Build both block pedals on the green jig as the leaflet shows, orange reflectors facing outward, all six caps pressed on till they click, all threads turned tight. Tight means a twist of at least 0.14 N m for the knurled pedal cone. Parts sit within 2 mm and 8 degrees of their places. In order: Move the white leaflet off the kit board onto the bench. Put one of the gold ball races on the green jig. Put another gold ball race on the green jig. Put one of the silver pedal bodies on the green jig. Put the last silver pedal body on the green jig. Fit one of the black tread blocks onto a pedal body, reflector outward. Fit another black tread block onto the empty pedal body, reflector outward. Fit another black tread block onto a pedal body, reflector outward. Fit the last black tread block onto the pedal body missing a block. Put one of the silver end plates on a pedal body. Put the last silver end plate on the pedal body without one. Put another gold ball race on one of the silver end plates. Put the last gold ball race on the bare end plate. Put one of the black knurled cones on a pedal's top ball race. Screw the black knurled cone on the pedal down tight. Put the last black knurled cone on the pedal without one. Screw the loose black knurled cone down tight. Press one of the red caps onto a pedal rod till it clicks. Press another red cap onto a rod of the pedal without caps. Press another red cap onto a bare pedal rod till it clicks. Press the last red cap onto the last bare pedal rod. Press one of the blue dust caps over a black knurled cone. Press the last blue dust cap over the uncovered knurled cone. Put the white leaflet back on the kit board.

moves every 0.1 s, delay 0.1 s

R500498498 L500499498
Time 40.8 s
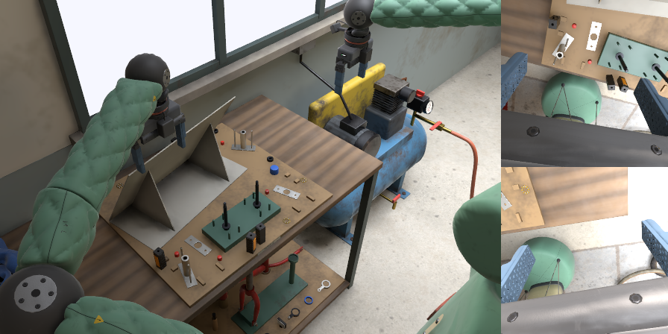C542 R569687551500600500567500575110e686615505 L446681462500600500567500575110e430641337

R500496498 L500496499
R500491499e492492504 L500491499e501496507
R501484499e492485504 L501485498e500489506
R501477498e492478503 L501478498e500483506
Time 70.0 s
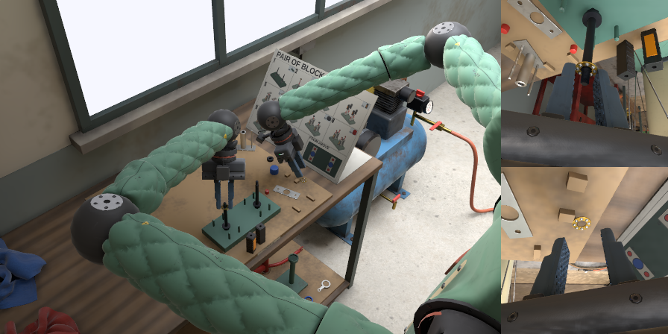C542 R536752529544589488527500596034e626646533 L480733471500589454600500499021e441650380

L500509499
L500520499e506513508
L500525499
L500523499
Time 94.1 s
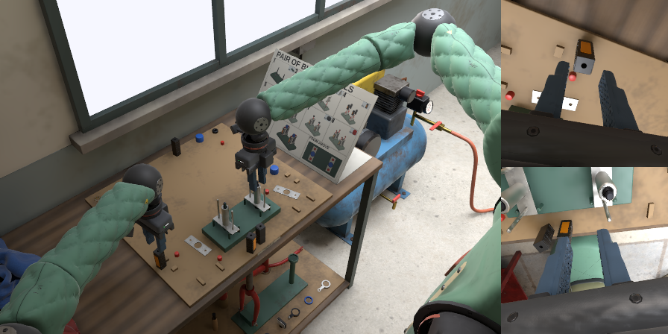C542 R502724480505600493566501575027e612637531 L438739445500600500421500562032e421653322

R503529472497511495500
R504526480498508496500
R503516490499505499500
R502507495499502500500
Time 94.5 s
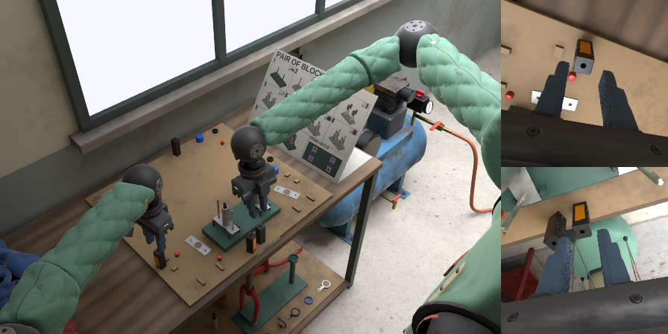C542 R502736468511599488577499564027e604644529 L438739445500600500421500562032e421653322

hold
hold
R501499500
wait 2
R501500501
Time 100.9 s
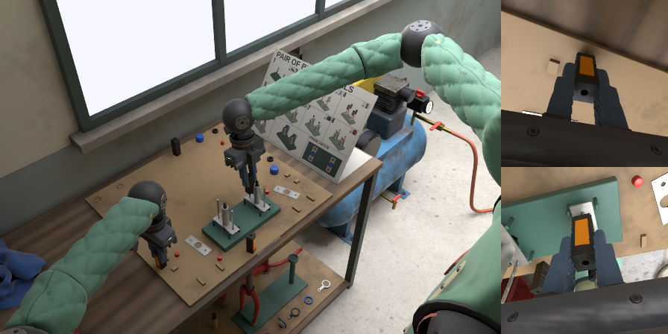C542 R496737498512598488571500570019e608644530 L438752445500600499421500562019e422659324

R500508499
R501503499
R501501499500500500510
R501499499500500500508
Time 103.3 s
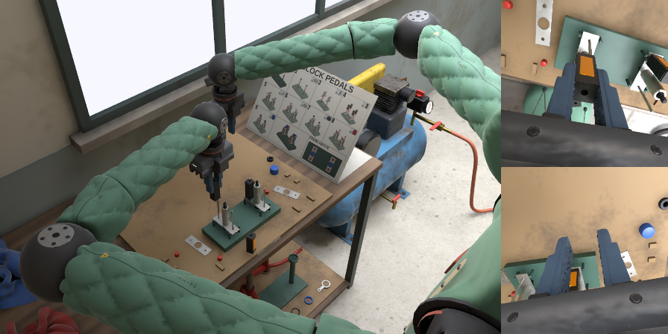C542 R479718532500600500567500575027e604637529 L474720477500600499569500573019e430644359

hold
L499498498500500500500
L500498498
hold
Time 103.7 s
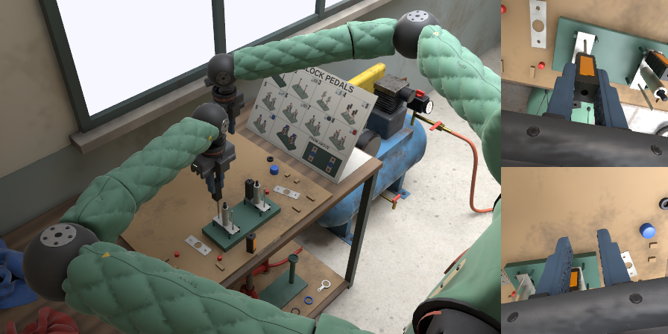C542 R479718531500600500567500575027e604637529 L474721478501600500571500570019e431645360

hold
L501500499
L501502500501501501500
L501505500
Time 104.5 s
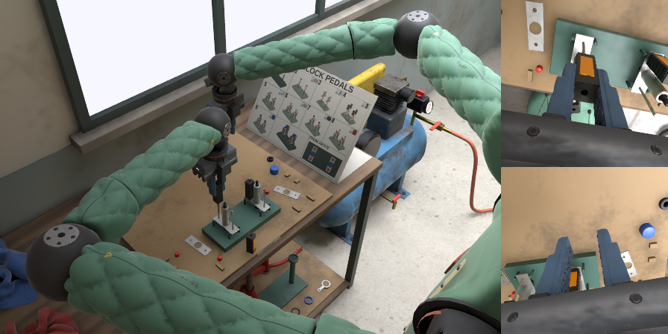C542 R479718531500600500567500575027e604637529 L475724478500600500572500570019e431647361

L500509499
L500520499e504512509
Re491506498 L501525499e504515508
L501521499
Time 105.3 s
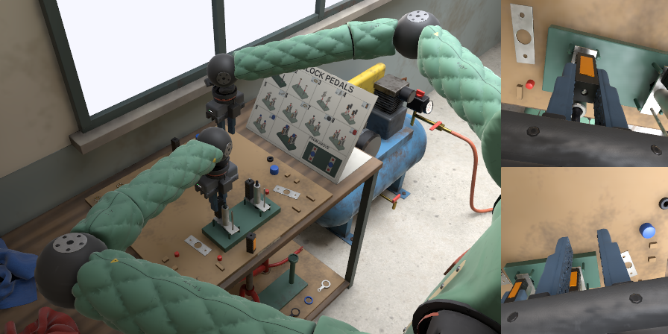C542 R479718531500600500567500575027e604637529 L475740478500600500572500570019e432654362

L500503499
L500500499500500500510
L500499499500500500508
hold
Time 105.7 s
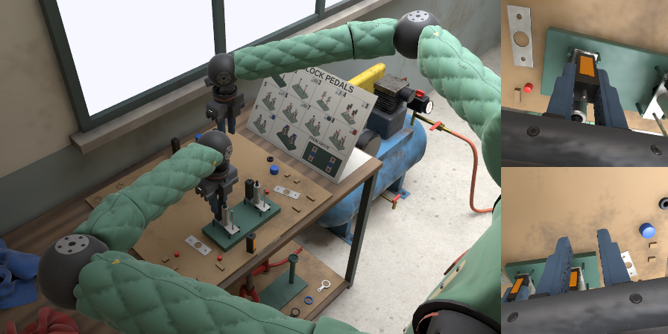C542 R479718531500600500567500575027e604637529 L475741478500600500572500570019e432655363

hold
L500496498
L500482498
L502467497500499500505
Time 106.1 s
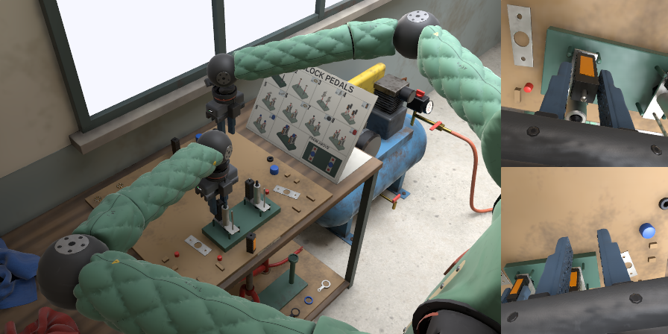C542 R479718532500600500567500575027e604637529 L475740478500600500572500570027e432655363

L510462490500495500500
L520468480500492500500
L530481471500488500500
L537495467500486499500e498501495
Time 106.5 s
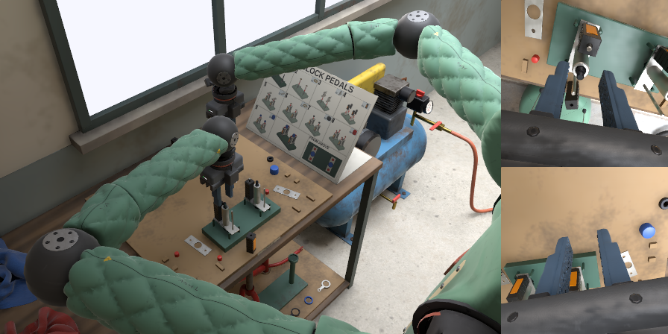C542 R479718531500600500567500575027e604637529 L481727473499600500565500576032e431648360

L537512467500486499500
L532524469500486499500
L522530477499489499500
L512525486499493500500
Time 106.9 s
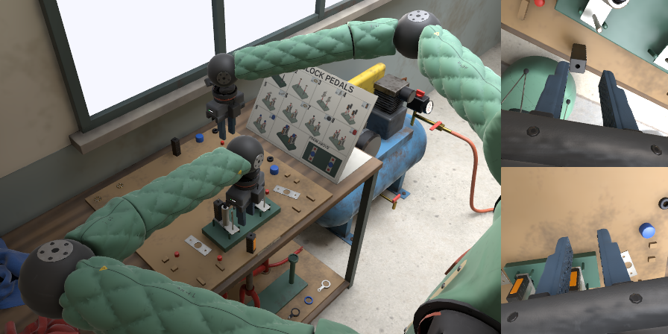C542 R479718531500600500567500575027e604637529 L495733460500600500548500587032e429650356

L505515493500496500500
hold
hold
hold
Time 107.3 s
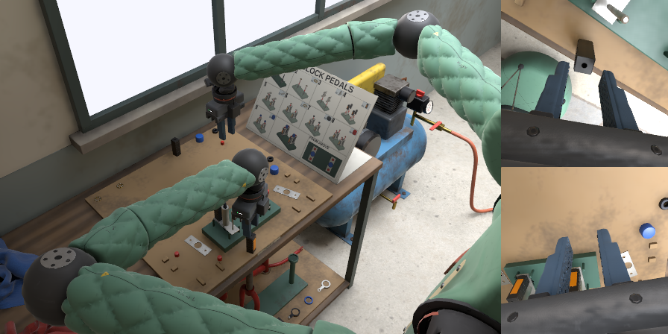C542 R479718531500600500567500575027e604637529 L497739458500600500544500590032e429655356

L500505498500501500500
L500513498500502500500
L500518499
L500520499
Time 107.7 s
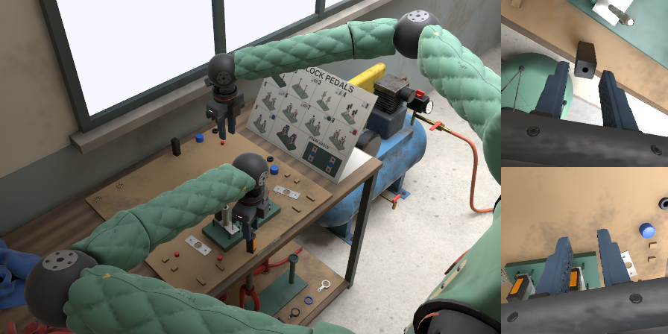C542 R479718531500600500567500575027e604637529 L497743458500600500546500589032e429656356

L500518499
L500515499
L501510498
L501505498
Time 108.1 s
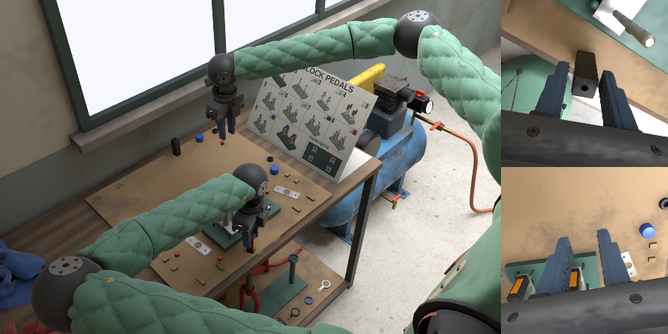C542 R479718531500600500567500575027e604637529 L497751458500600500546500589032e430661356

L500501499
hold
L500499499500500500468
hold
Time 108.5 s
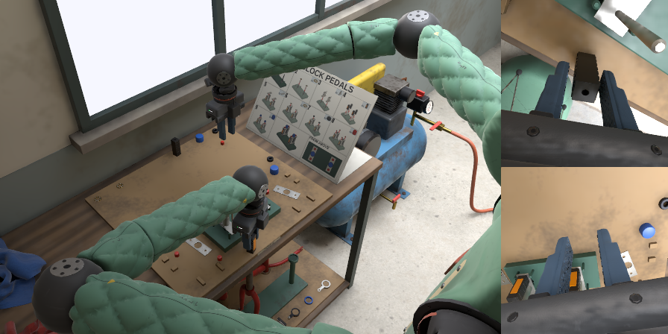C542 R479718531500600500567500575027e604637529 L497752458500600500546500589032e430662356

hold
hold
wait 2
L500483500500502500500e500491503
L500468501500504500500
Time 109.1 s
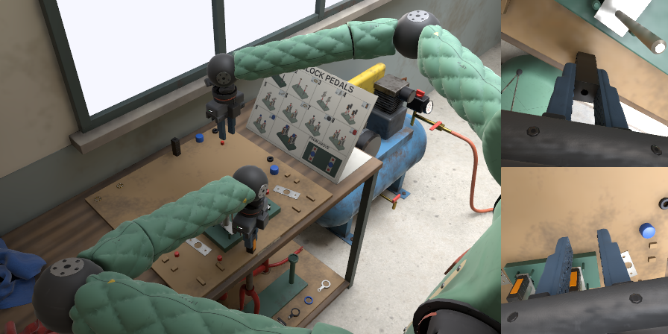C542 R479718531500600500567500575027e604637529 L497752458500600500546500589019e430660357

L499456504500508500500
L497453506500511500500
L492449508501513500500
L487453509500513500500
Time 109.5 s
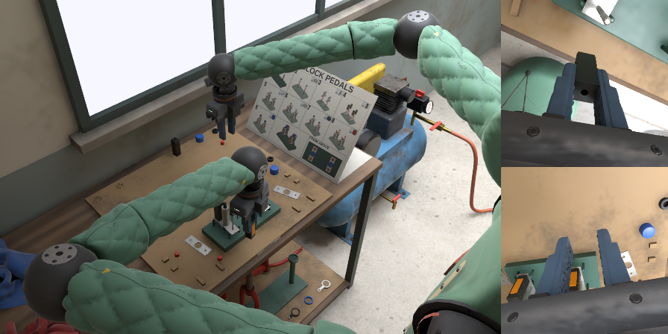C542 R479718531500600500567500575027e604637529 L496736460500600500555500583019e429652357

L479461512500512500500
L475473514500510500500
L480489512500507500500
L488502508500504500500e501503507
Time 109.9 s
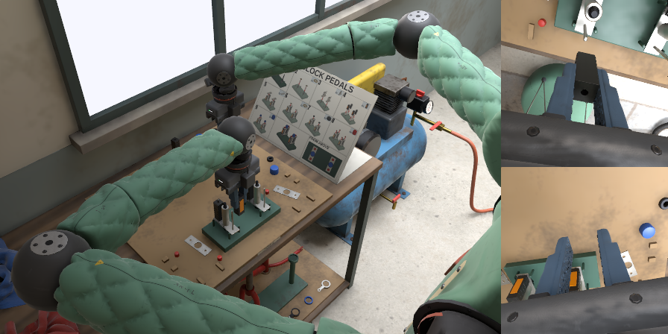C542 R479718531500600500567500575027e604637529 L488720465500600500569500573019e429644355

L495505503501502501500
hold
hold
hold
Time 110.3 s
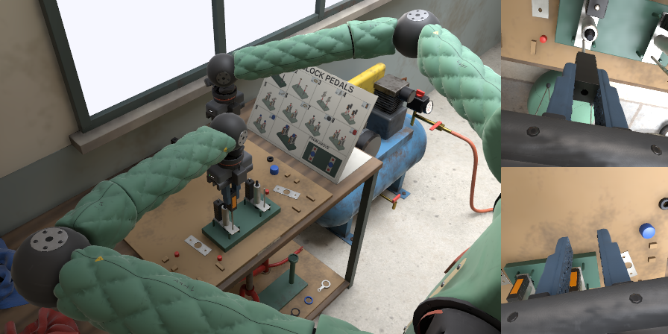C542 R479718531500600500567500575027e604636529 L485721468500600501572500570019e429643356

L500501498499501499500
L500504498499503499500
L500506499
L500506499
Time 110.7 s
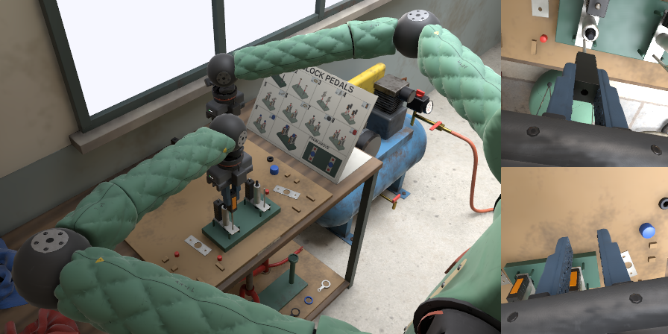C542 R479718531500600500567500575027e604636529 L485722467501600500573500568019e429644356

hold
L501500498
hold
hold
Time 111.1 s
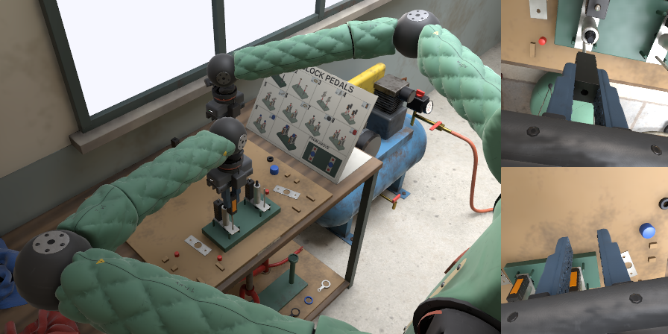C542 R479718531500600500567500575027e604636529 L485724467500600500574500568019e429645356

L500509499
L500520499
L500524499
L500522499
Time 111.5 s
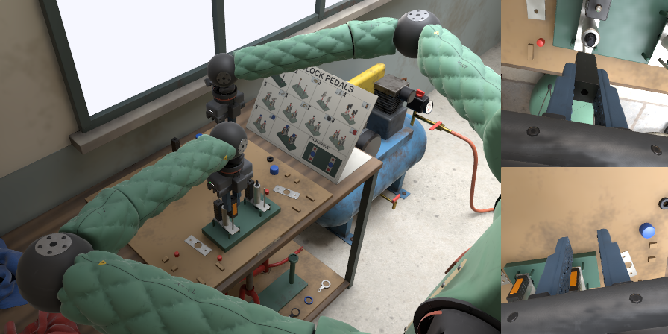C542 R479718531500600500567500575027e604636529 L485728467501600500574500568019e429648357

L500522498
L501521498
L501516499
L500509499
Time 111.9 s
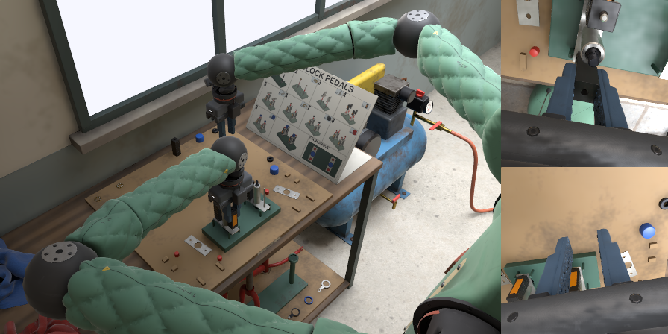C542 R479718531500600500567500575027e604636529 L485738467501600500574500568019e430653357

L500503499
L500501498500500500510
L501500499500500500508
hold
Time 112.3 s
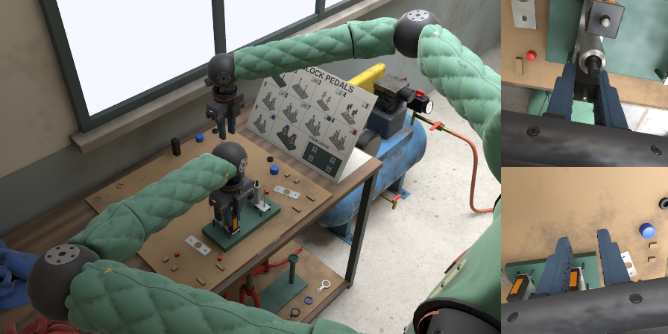C542 R479718531500600500567500575027e604636529 L485741467500600500574500568021e430655358

hold
R499498500 L500496498
R493498506501500501500 L500482498
R486499514502499503506 L499467498
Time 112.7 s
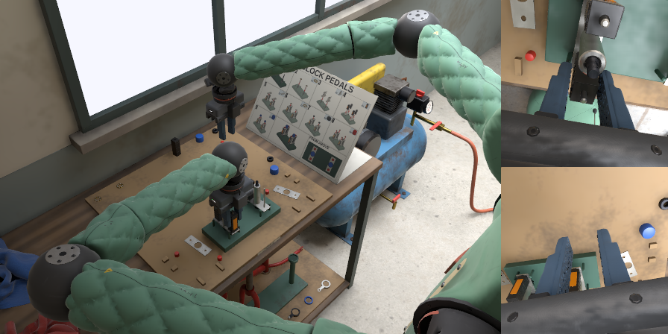C542 R478718532500600500567500575027e603637529 L485741467501600500574500568027e430654357

R475505523505498506500 L496457494500498500500e497480495
R467512528507498509500 L491454488500495500500e495478489
R460516525509498510500 L485458481500494500500e493481481
R456516521510498511500 L482467478500495500500
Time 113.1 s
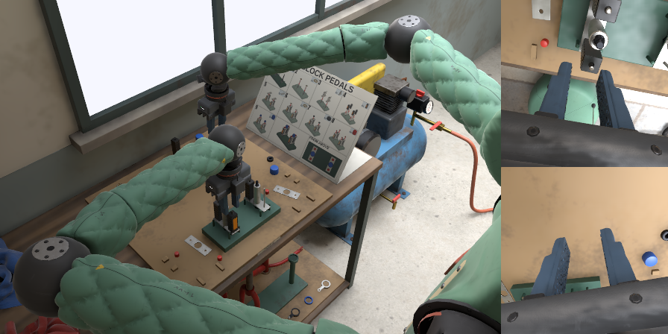C542 R466722543490599507565501576033e595641527 L482723464500600500570500571027e427643350

R456519519510498512500e465523489 L484485482500496500500
R457518521510498512500e465522488 L488497489500497500500e498502494
R461521521510498511500e466524487 L495502495e499505499
R466525520510498510500e468528486 L498500498e500506501
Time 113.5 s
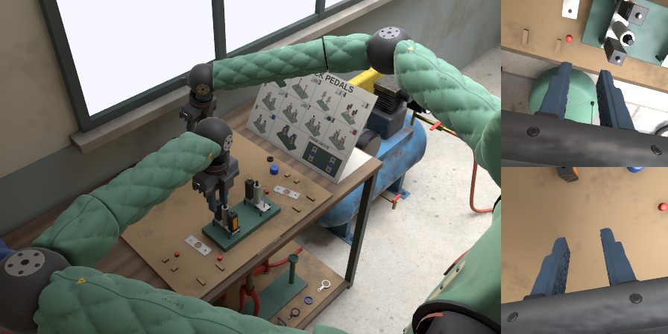C542 R450729550476595518563501578033e586646524 L477718458500600500567500574027e425641345

R475523515508498508500e474526487
R485518509505499506500
R493509504503499504500
hold
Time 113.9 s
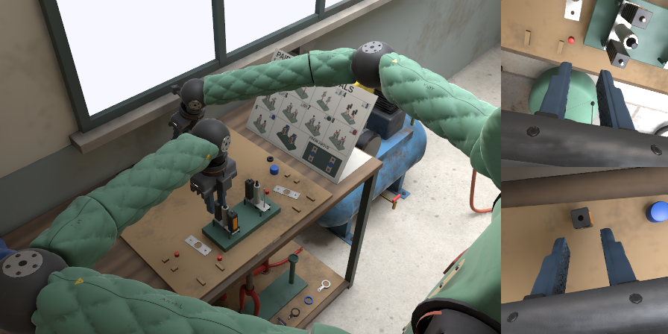C542 R438739557465590526561500579033e579653520 L476718458500600500566500575027e425641344

hold
hold
R498506501500503500500
R494515504500505500500
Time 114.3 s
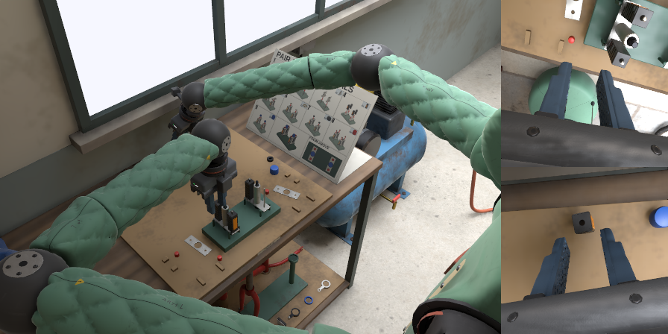C542 R437740557464589527560500580033e578654520 L476718458500600500566500575027e425641344

R492522505500504500500
R491523507501502500500
R492521506
R494517504
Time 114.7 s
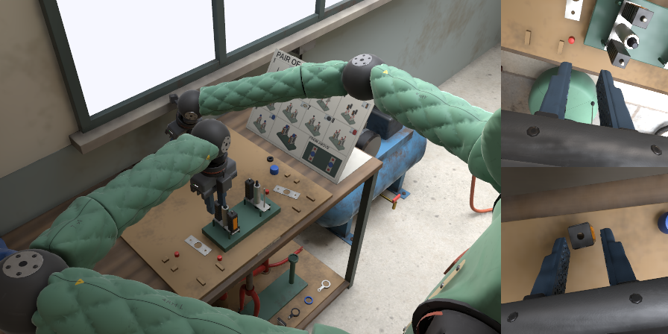C542 R433751560465589529564500577033e571663515 L476718458500600500566500575027e425641344

R497510503e478516487
R499504502
R499499500
R500498499
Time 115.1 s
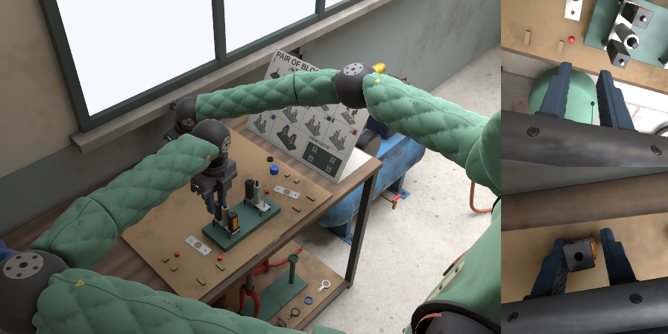C542 R432755562465589529564500577033e568664514 L476718458500600500567500575027e425642344

hold
R501498499500500500467
hold
hold
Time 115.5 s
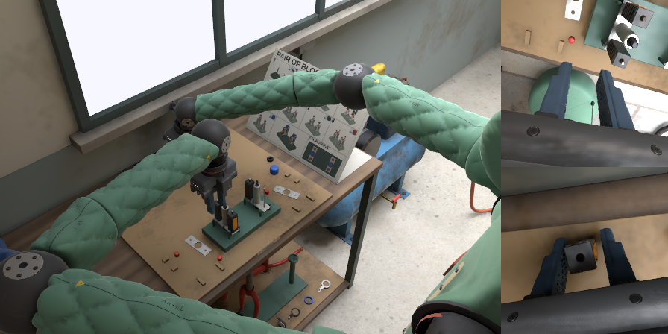C542 R431755562465589529564500577033e568664514 L476718458500600500566500575027e425641344

hold
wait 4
R502497498
hold
R501497499
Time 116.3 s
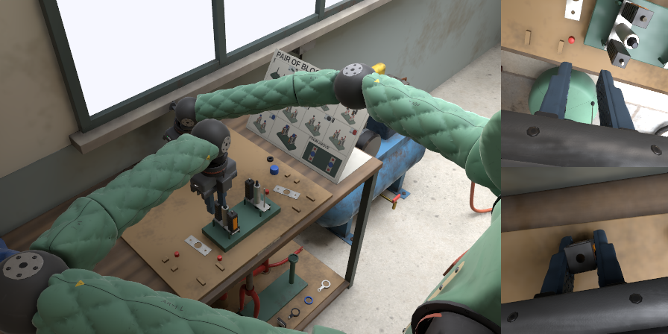C542 R432755562465589529564500577020e568664514 L476718458500600500566500575027e425642344

hold
hold
R506486495
R512476490
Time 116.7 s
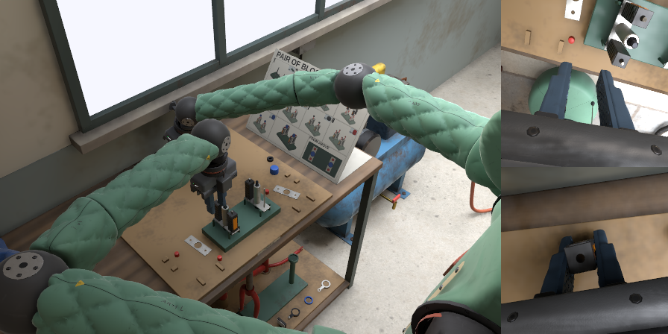C542 R432755561465589529564500577020e568664514 L476718458500600500566500575027e425642344

R524475483
R534484476e528487514
R541491474500501500500
R542497472
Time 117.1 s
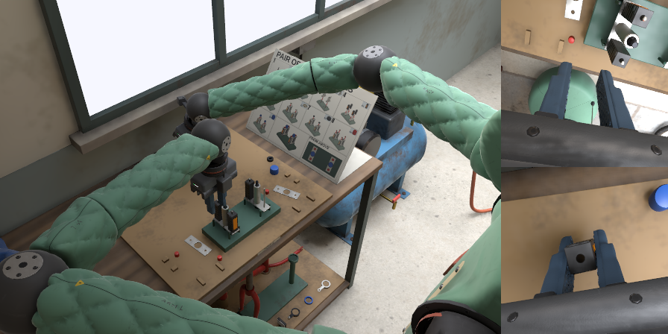C542 R443746554465589530564500576020e580656521 L476718458500600500566500575027e425641344

R545502472499501499500e533500512
R545503473499501499500e532500510
R546503474e532500509
R547502475e533500508
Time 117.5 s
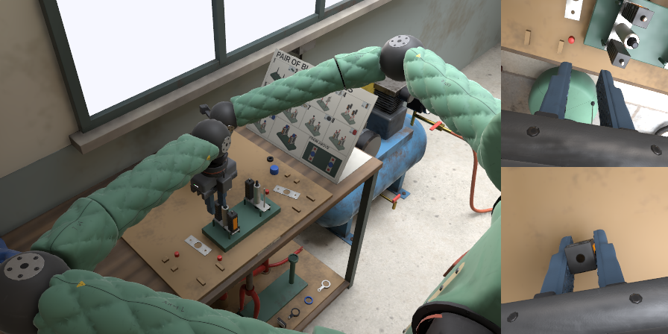C542 R462748543466589530566500575020e598652528 L476718458500600500566500575027e425642344

R546503478499501500500e531502506
R544503482e529502505 Le501503504
R534507487500501499500
R522513492
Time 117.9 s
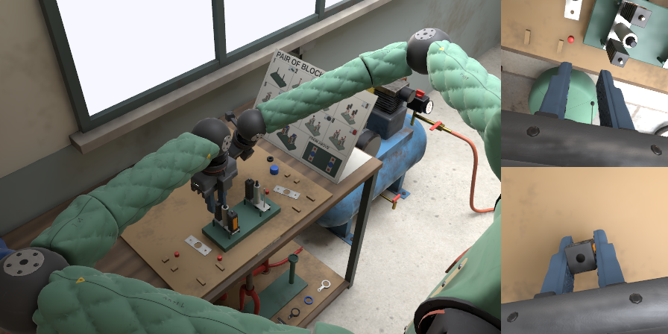C542 R481749535465589530566500575020e615650531 L476718458500600500566500575027e425641344

R508510496
R503511497
R500506498
R500502499
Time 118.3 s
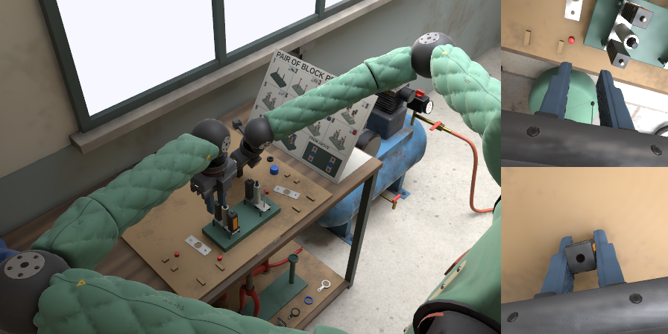C542 R484755534467589531567500574020e618653532 L476718458500600500566500575027e425642344

R500500499
hold
hold
hold
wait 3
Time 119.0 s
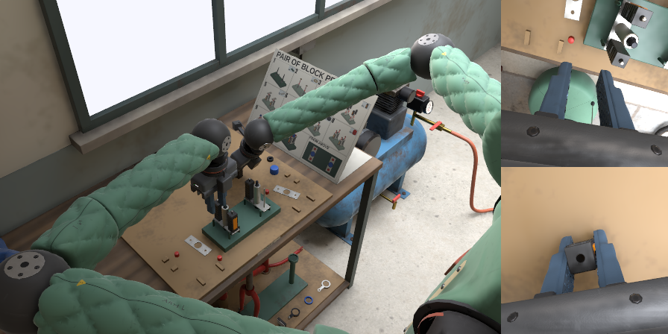C542 R484755534467589531567500574020e618654532 L476718458500600500566500575027e425642344

hold
R500499498500500500513
hold
R500498499
hold
R503489496 L499501501
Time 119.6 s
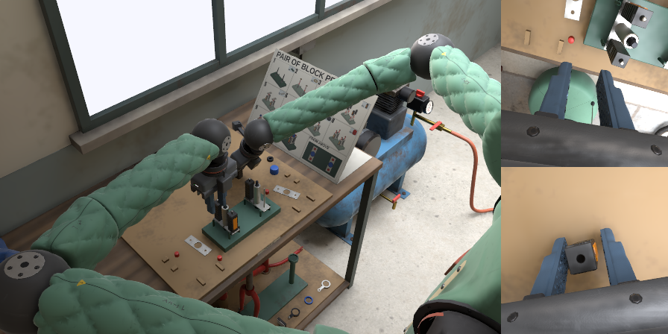C542 R484755534466589530567500574033e618654532 L476718458500600500566500575027e425642344

R509474490e505490501 L496505505
R512467488501494497500e505484501 L491516507500500500513
R510471489502484491500 L486529506501499500500
R506480493502475486500 L480538503
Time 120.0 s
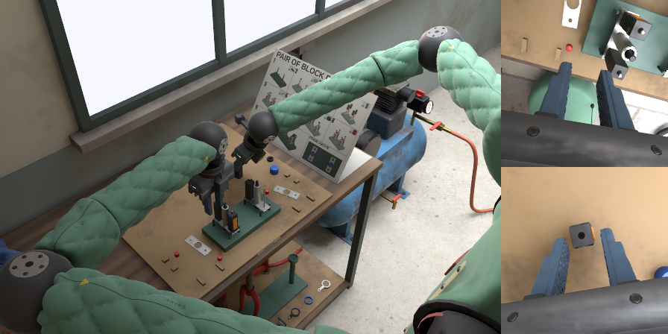C542 R488744530468590528558495581033e622646532 L472725461500600500566500575040e425646345

R502487497502470484500e484483498 L475541499500499500500
R500490500502467484500e479484497 L474540499500499501500
R499491500501465484500 L479538501501499501500
R499492502499464485500 L486536502
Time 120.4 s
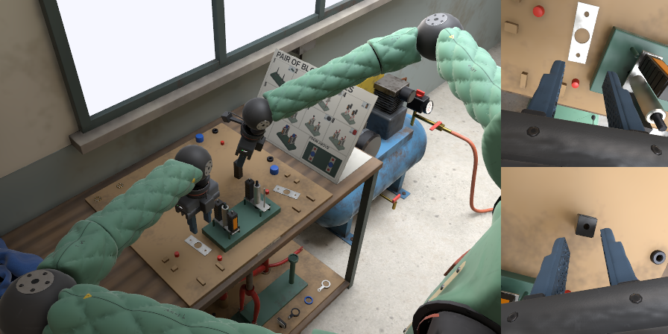C542 R489741530478595520518484597033e619640532 L463741461500600500565500576040e425653344

R499493503498464486500 L493529501e504517508
R498495503498464487500 L498519500
R496496502497464488500
R495498501496464490500e473510496 L500501498500499500500
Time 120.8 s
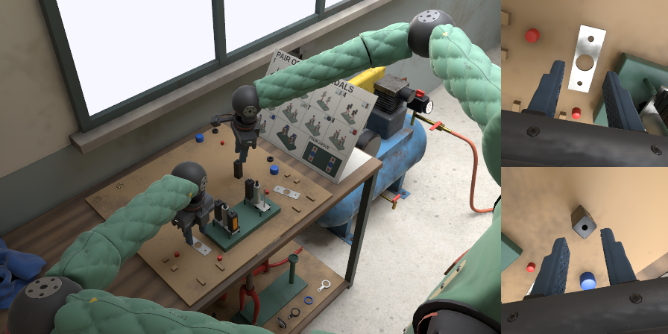C542 R488739532490599509463488592033e613637531 L460752462500600500565500576040e426659345

R494499501495464491500e472508495
R495499501495473493500
R497498500497486497500 L501498499
hold
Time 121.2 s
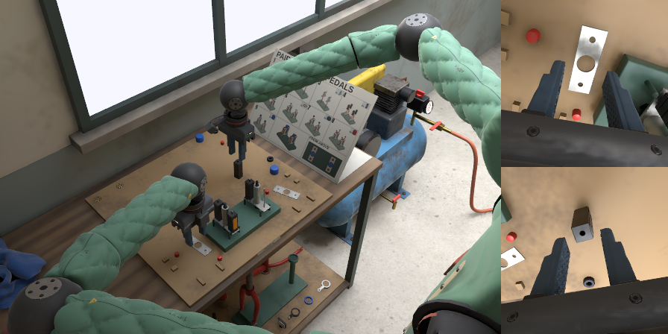C542 R485739533500600499426501567033e606639529 L460753462500600500564500577040e426659345

hold
R501498499501500500500
hold
hold
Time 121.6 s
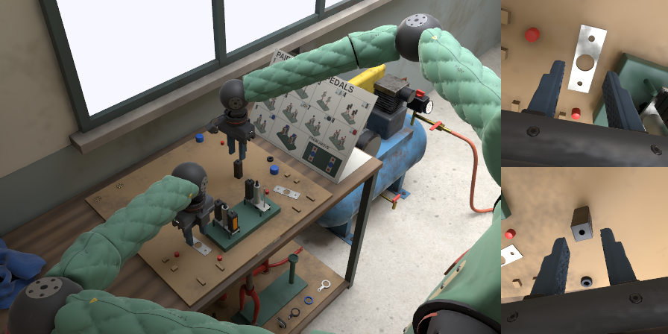C542 R486739533500600499425500566033e606639529 L460753462500600500564500577040e426659345

R500505498501498500500 L500507499
R501513497501496500500 L500514499500501500500
R501519497 L501516499
R501520498500499500500 L500513500
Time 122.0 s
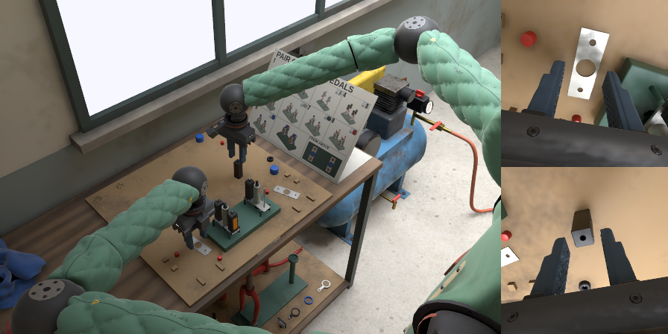C542 R486743532500600500423500564033e605641529 L460757462500600500565500576040e426661346

R501518498e485513497 L500509500
R500514498e486511497 L500504499
R500508498
R500503499
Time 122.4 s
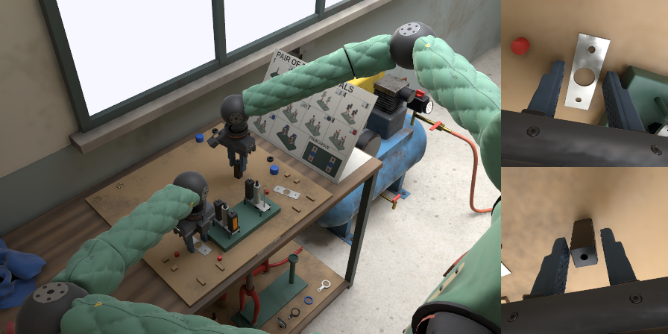C542 R486751532500600500423500563033e603644529 L460760462500600500565500576040e427664346

R501502499
hold
R500498499500500500467 L500499498500500500460
hold
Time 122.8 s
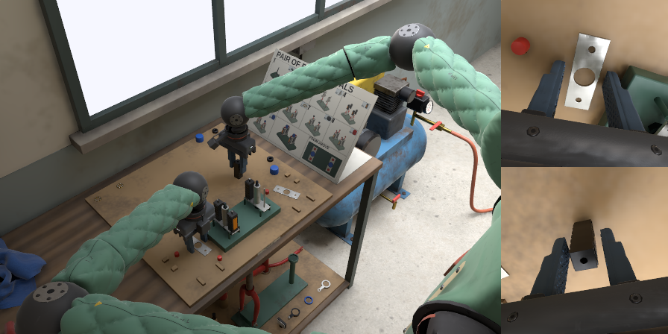C542 R486752532500600500423500563033e603645529 L460760462500600500565500576040e427664346

hold
hold
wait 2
R502486495501505500500
R505474490501512500500
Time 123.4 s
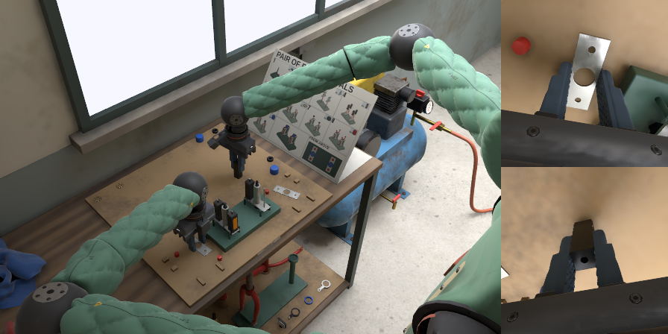C542 R486752532500600500423500564019e603645529 L460760462500600500565500576027e427664346

R510465481500521500500
R515465473499529499500e509484501
R516467470500533499500e506481500
R515469469500534499500e507484500
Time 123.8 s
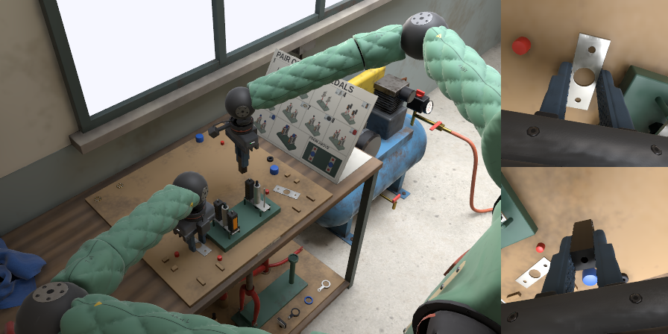C542 R491738524500600500449500586019e609638530 L460760462500600500565500576027e427664346

R513471468500535500500e506488500
R511472469499534500500e503487499
R508473469499534499500e498487498
R506474468500534499500e497488498
